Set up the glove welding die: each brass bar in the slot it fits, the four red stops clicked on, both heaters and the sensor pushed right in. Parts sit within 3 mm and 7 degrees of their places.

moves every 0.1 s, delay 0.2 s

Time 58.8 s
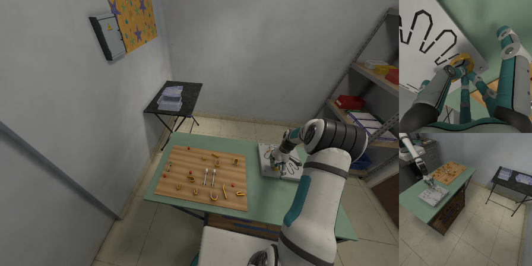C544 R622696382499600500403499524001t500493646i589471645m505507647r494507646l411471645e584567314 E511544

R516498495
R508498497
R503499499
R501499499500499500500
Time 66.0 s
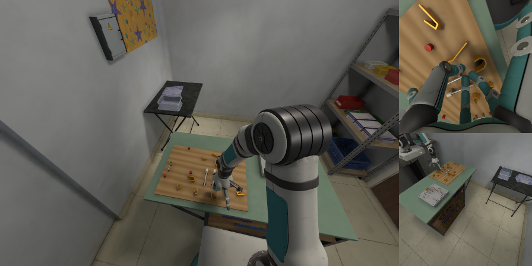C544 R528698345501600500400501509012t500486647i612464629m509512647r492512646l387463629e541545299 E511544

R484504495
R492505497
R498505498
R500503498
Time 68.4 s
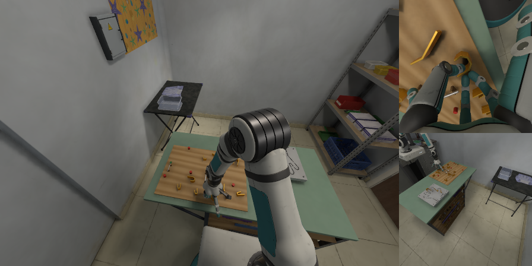C544 R517711341500600500400500507012t500486647i612464629m509512647r492512646l387463629e531553306 E511544

Rt500505500m496495500r503496500
Rt500505500m495494501r504495500
Rt500500499r505494502
Rt500505496i499500501m496495495r504496496
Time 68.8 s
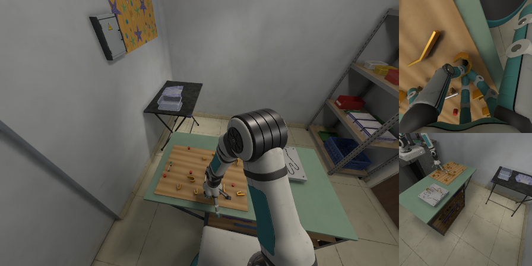C544 R517712341500600500400500507005t500490647i613464629m507509648r493509647l387463629e530554307 E511544

Rt500513491i497501503m491489489r508490490l503501503
Rt500521486i494502505m487484484r512485483l506502505
R501498499t500521486i492502506m487484485r513484485l507503507
R501495499i493502505m487483486l506502505
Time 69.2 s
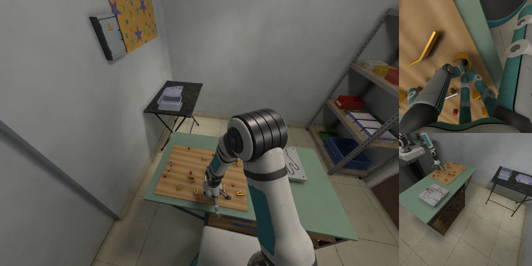C544 R517712341500600500400500507002t500491646i612464630m506506648r494507649l387463629e530554307 E511544

R501490499t500519487i494502505l506502505
R501479499i494502504l506502505
R503470500i494502504l506502504
R510469505500502500500i494502504l504501503
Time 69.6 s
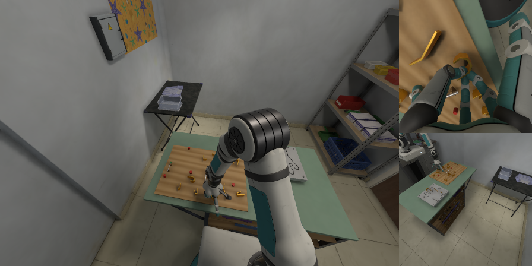C544 R517710341500600500400500507001t500493645i604466636m505507647r494507647l395466636e531553306 E511544

R518474511500504500500i493502504
R530483521500506500500i493502504l503501502
R542492529499508500500l501500500
R549498533499509500500i496501502m488483485r513484486
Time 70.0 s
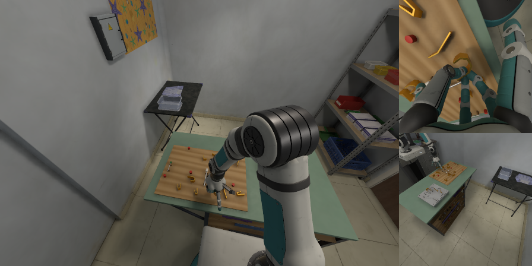C544 R521698344499600501400499510001t500493645i597469641m505507647r494507647l400467640e537545298 E511544

R552499535500510499500i497501501l501500500
R553499536501511499500i497501501l504501502
R553499536501511499500l505502503
R553499536500510499500
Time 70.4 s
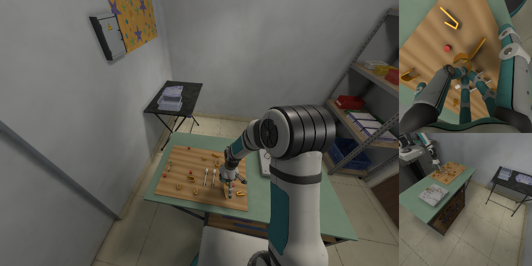C544 R541696358499600499403499523001t500493645i591470644m506507647r494507647l402468641e547548303 E511544

R553499537500510499500r512484487l504502502
R553499537501511499500
R553499536501511499500
R553499535501510500500l503501501
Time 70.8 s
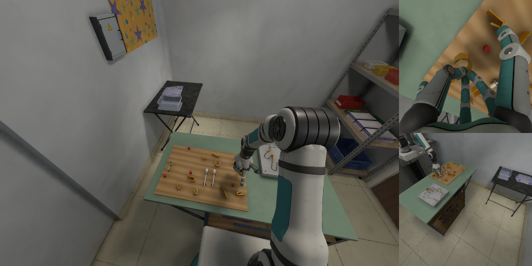C544 R565696375499600499408500539001t500493645i589471645m506507647r494507647l407470644e558554311 E511544

R552499536501510500500
R551499535500510499500
R550499534500510499500
R545499531501509499500
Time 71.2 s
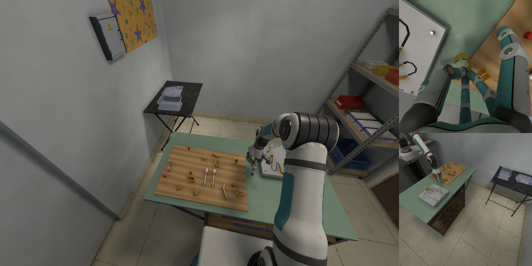C544 R588696391499600500415499553001t500493645i589471645m506507647r494507647l411471645e569565318 E511544

R540499527501508499500
R533499522501507500500
R526499517501505500500
R518499511501503499500
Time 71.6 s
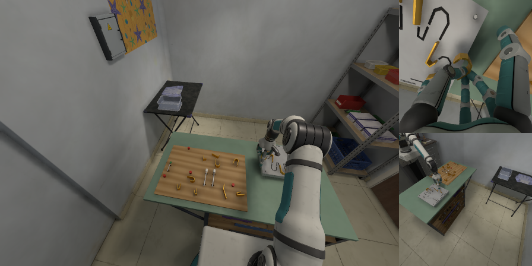C544 R608696405500600499424500565001t500493645i589471645m506507647r494507647l411471645e578579325 E511544

R511498507500502499500
R506498504500502500500
hold
R501499500
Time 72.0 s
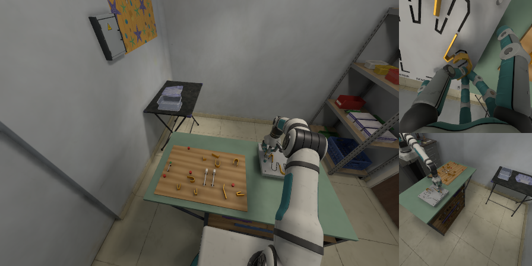C544 R617696412500600500427500569001t500493645i589471645m506507647r494507647l411471645e582587327 E511544

hold
hold
hold
hold
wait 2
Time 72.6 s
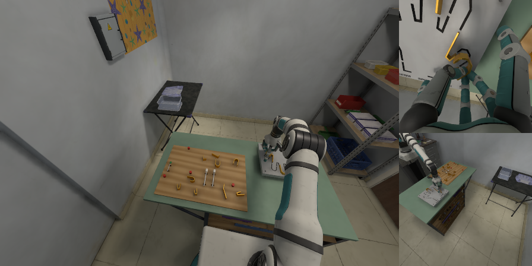C544 R617697412500600500428500570001t500493645i589471645m506507647r494507647l411471645e583588327 E511544

Rm487483486r513485487
hold
hold
R499498499
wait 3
R500503499500500501500
R500505499499501502500
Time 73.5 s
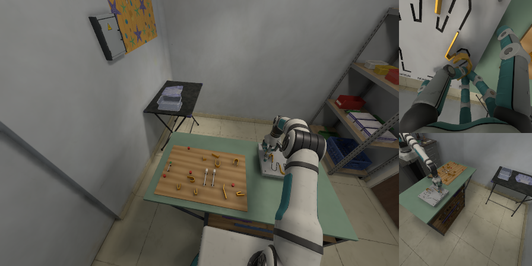C544 R617696412500600500428500570001t500493645i589471645m506507647r494508647l411471645e583588327 E511544

R501504498499501502500
R501500499
hold
hold
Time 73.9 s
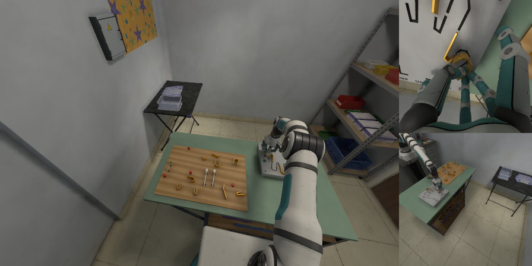C544 R617698412497600499429499570001t500493645i589471645m506507647r494508647l411471645e583591328 E511544

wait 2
R501501499
R501503499500501500500
R501504499
R500504499
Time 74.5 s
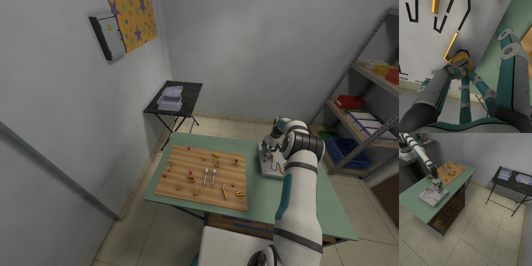C544 R617699412497600499429499570001t500493645i589471645m506507647r494508647l411471645e584591328 E511544

R500504499
R500504499
R500504499
R500504499
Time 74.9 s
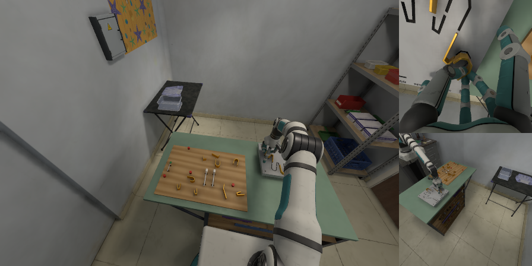C544 R617701412497600499429499571001t500493645i589471645m506507647r494508647l411471645e584593328 E511544

R500504498
R500504498
R500505499
R500505499
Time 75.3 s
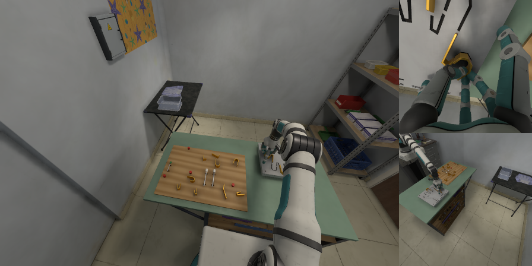C544 R617703412497600499429499571001t500493645i589471645m506507647r494508647l411471645e584594329 E511544

R500504499
hold
hold
Rt499519487r513486488
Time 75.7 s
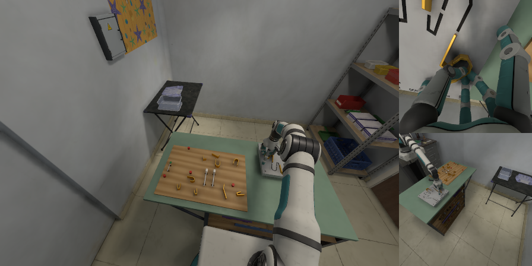C544 R617706412497600499429499571001t500493645i589471645m506507647r494508647l411471645e584596329 E511544

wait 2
Rt500511493m492490493r507492494
R500498499t500501499m499499499r501499499
Rt500499500m501500500r499500500
R500499499t500499500
Rm500500499r500500499
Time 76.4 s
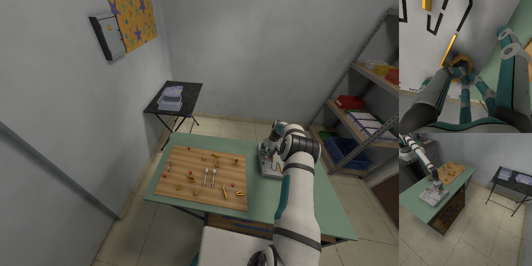C544 R617706412497600499429499571003t500492646i589471645m506509648r494509648l411471645e584596329 E511544

R500498498t500499499m500501499r500501499
R500494498t500497499m502503499r498503499
R500489499t500496499
R498483499t500497500i504499498l496499498
R494481498500499500500t500498501i514496492r500501500l486495492
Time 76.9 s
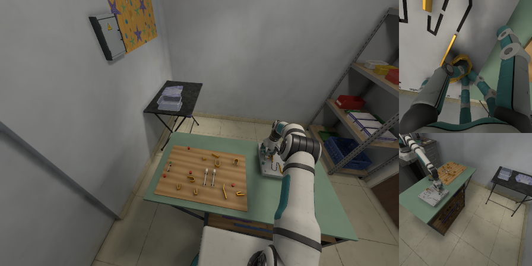C544 R617705412497600499429499571007t500490645i589471645m508510647r492510647l411471645e584595329 E511544

R483486497500496500500i516495491l484495491
R469495496500493500500t500499501i513496491l487496492
R452499494500491499500t500499501i511496492l489496492
R441499493500489499500i509497493l491497493
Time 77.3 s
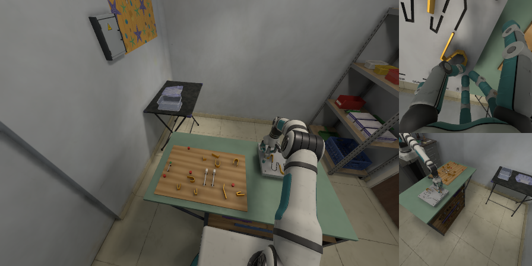C544 R614698412497600499428499569012t500487646i600468639m509512647r491512647l401468640e582589328 E511544

R436498492500488500500l493497494
R435499491500488500500i503499497
R434499491500487500500
R434499492500487500500l499500499
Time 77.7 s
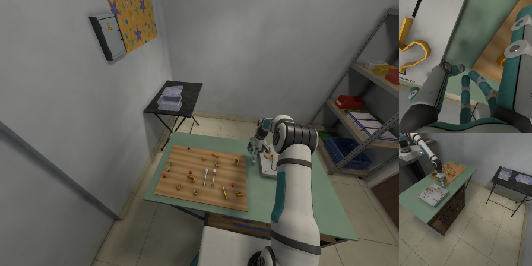C544 R590698409499600499417500556013t500486647i612464630m509512647r491512647l389464631e570579327 E511544

R436499492500488500500i503499497
R438499492500488500500
R442498492501489501500l498500498
R448498493501490501500i502499498l498499498
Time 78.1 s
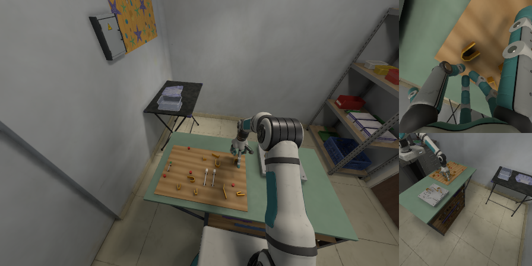C544 R560698406500600499408501539013t500486647i611464631m509512647r491512647l388464630e556573326 E511544

R458499494500491501500
R467500495500493500500
R477502496500496500500l499500499
R485503497500497501500
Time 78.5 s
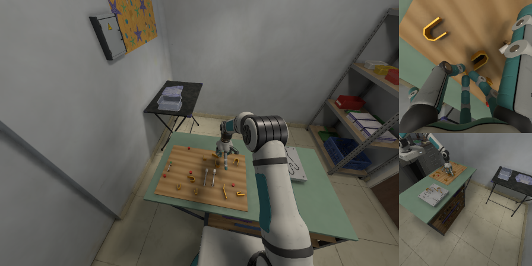C544 R537698403500600500403500524013t500486647i612463630m509512647r491512647l388464630e545571325 E511544

R492504498
R497505499
R499503499l498499498
hold
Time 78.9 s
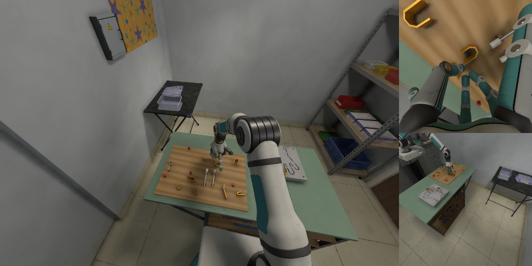C544 R529700402500600500402500519013t500486647i613463629m509512647r491512647l389464631e541572325 E511544

hold
Rl499500499
R501499499
hold
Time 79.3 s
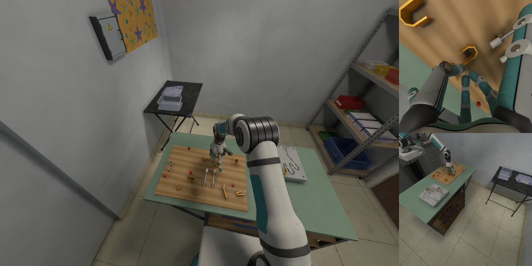C544 R529701402500600500402500519013t500486647i613463629m509512647r491512647l387463629e541572325 E511544

hold
Rl498499498
hold
R502499499
Rl499500499
hold
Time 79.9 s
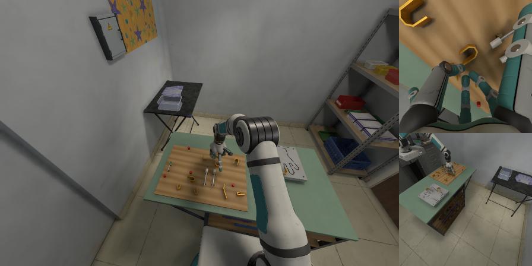C544 R529701402500600500402500519013t500486647i613463629m509512647r491512647l388464630e541572325 E511544

hold
R500500499
R500502498500499500500
R500508498
R500515499
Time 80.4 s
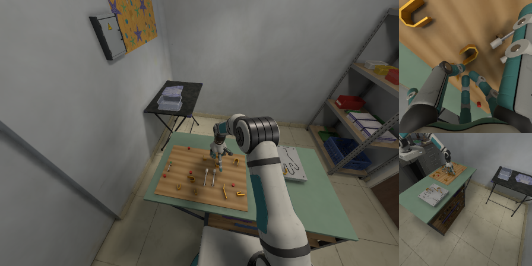C544 R529701402500600500402500519013t500486647i613463629m509512647r491512647l387464629e541572325 E511544

R500519499
R501519498501500500500
R501513498
R501507499t500502500m498498500r501498500
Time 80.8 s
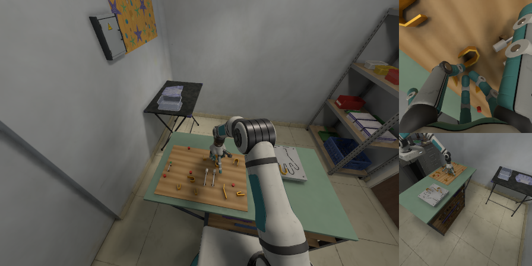C544 R529707402500600499402500518013t500486647i613463629m509512647r491512647l387464629e540576327 E511544

R501503499t500505500m496496500r503495500
R501501499t500505500m496496500
Rt500505500m496495500r504495500
Rt500505500m495494501r505494501
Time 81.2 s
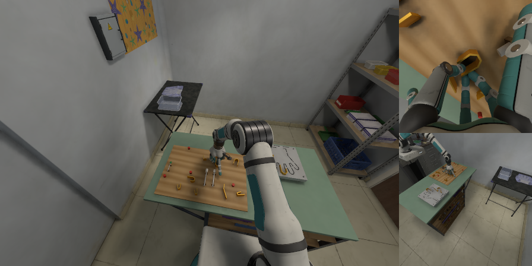C544 R529712402500600500402500518010t500488647i613463629m508511647r492511647l387464629e540579329 E511544

Rt500501499m498497499r505494501
Rt500509494i498501502m494492493r506492493l503501503
Rt500516488i495502504m490486487r511486486l506502505
Rt500522484i493503506m487483484r513484482
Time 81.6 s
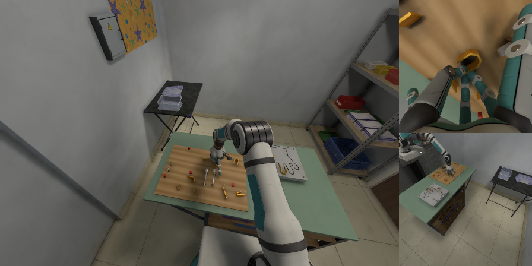C544 R529712402500600500402500518004t500491648i613463629m506508650r493508651l387464629e540579329 E511544

R500498499t500520486i494502505m488484486r513485485l506502505
R500495499i494502505m488483486r513484486l506502505
R501489499i494502505l506502505
R501479499t500519487i494502504l506502504
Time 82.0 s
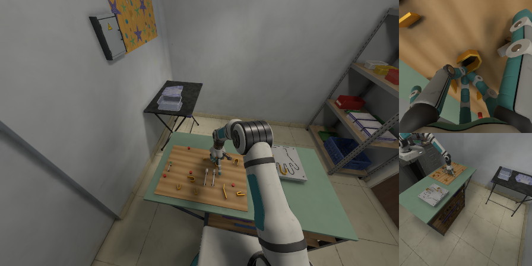C544 R529712402500600500402500518001t500493645i607466634m505507647r494507647l393465634e540579329 E511544

R503471498i494502504l506502504
R511469497i494502504l506502504
R522472497500501500500i493502504r512484487l507502504
R538482495499503500500
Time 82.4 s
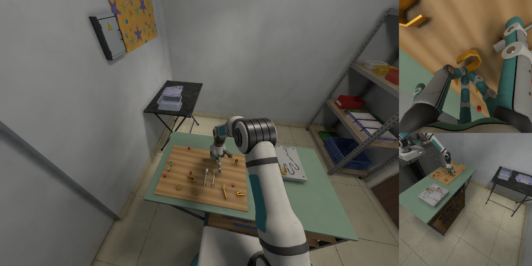C544 R529704402500600500402500518001t500493645i600468640m505507647r494507647l400468640e541574326 E511544

R551492494500504500500
R559497492500504500500i497501502l503501502
R562498492500504500500
R564499491500504500500
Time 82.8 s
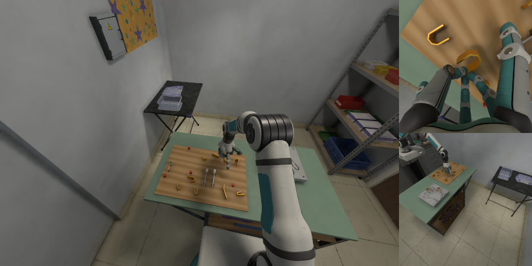C544 R545697400500600500402500522001t500493645i593470643m505507647r494507647l407470643e549567323 E511544

R564499491500504499500t500520487i499500500m488482486r512485488l501500500
R564498491500504499500
R563498491500504499500
R562499492500504500500t500519486i499500500m487481485l501500500
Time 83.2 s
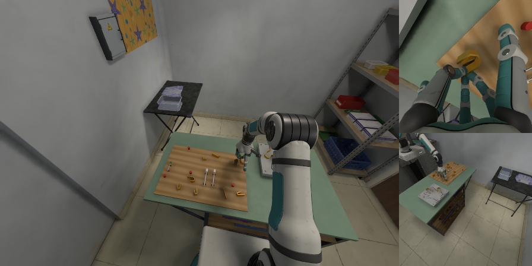C544 R572696397500600500404499528001t500493645i591470645m505507647r494507647l409470645e562566321 E511544

R560499492500504500500
R556499492500504499500
R549499493500503499500
R539499494500503499500
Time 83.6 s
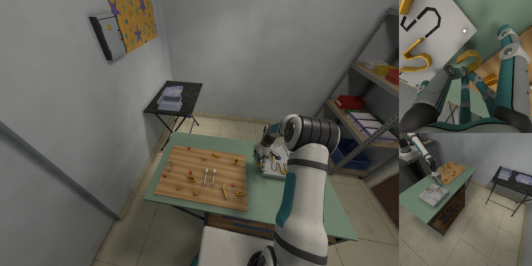C544 R600696394499600500406499534001t500494645i590471645m505508647r494508648l410471645e575568319 E511544

R531499496
R522499497500501500500
R514499497500501500500
R507498498
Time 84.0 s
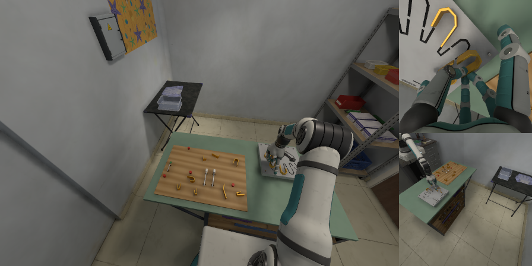C544 R618696392500600500407500538001t500494645i590471645m505508647r494508648l410471645e583572318 E511544

R503498499
Rt499519486i499501500m487481484r512486488l501500500
hold
hold
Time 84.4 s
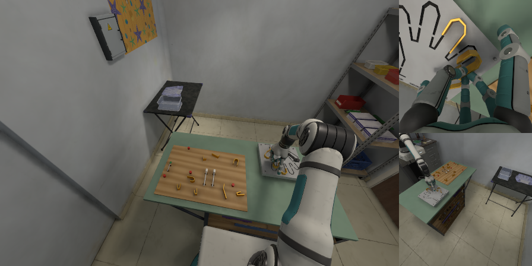C544 R622696391500600500408500539001t500494645i590471645m505508647r494508648l410471645e585573318 E511544

hold
hold
hold
Rt499519486m487480484r511486489
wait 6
R500500499499500502500
R501501498499498505500t499520486m486480483r511487490
R502503498499497505500
R501504499500499503500
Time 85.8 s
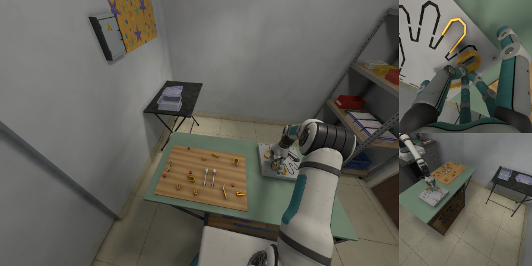C544 R622697392499600500408499539001t500494645i589472645m505508647r494508648l411471645e586573318 E511544

R500504499
R500504499500500500500
R500504499
R500504499t499520485
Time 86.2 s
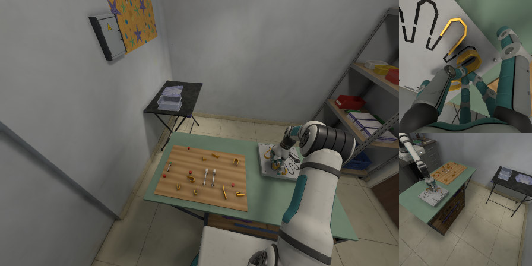C544 R622699391494600499407494537001t500494645i589472645m505508647r494508648l411471645e588576319 E511544

R500504499t499520485
R499504499t499520485
R499504499t499520485m486479482r511488490
R500504499t499520485
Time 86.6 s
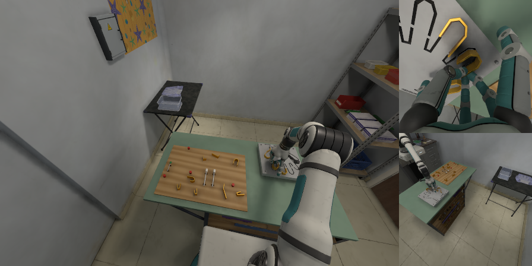C544 R623701391494600499407495537001t500494645i589472645m505508647r494508648l411471645e588577319 E511544

R500505499t499520485
R500505499t499520486r511488491
R500504499t498520486
R500504499t498520486
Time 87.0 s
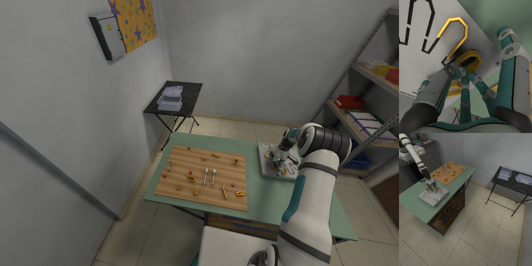C544 R622704391494600499407495537001t500494645i589472645m505508647r494508648l411471645e588579320 E511544

Rt498520486
Rt498520486
Rt498520486
Rt498520486
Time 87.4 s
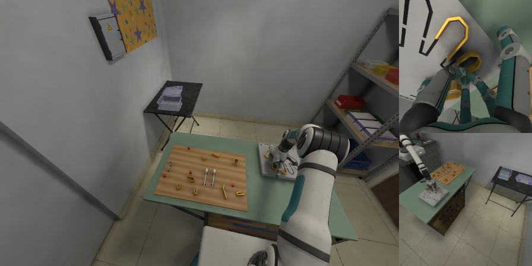C544 R622706391494600499407495537001t500494645i589472645m505508647r494508648l411471645e589580321 E511544

Rt498520485
Rt498520485
Rt498520485r510488491
Rt498520485
Rt499516489m488482486r508490493
Rt499506496m495493495r503496497
Rt500499500m501500500r500501500
hold
Rm500501500r500501500
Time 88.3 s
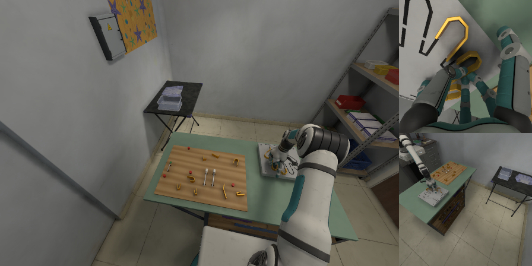C544 R622705391494600499407495537003t500493646i589472645m506509648r493509649l411471645e589580321 E511544

Rt500500499m500500499r500500499
R500498499t500498499i503499499m501501499r499502499l497499499
R500494499t500495499m502502499r498503499
R500489499t500495500
R498484497500501500500t500497501i508497496l492498496
R495482495500502500500i513496492r500500499l487496492
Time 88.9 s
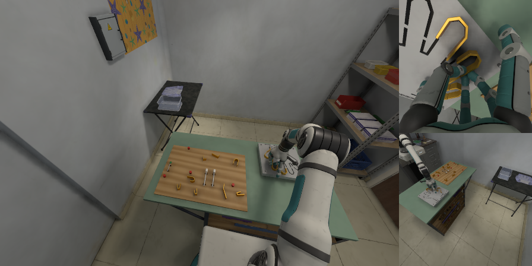C544 R622704391494600499407495537010t500489645i591471644m507511647r491512648l408470644e588579320 E511544

R485487489500506500500t500499501i513496492r501499499l486496491
R473495480500511499500t500498501i512496491m501501500r500500499l488496491
R460498471500517499500t500494501i510496492m503504500r498504500l490497492
R450498463500521499500t500491501m505506500r496506500
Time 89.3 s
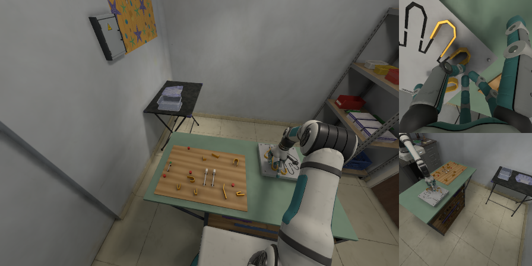C544 R618698388494600499410495543012t500487646i603467637m508512647r491512647l396466636e586573318 E511544

R445499459500523499500t500493500i505498496
R444499459499524499500l498499498
R445499460499523499500
R447500460499523499500
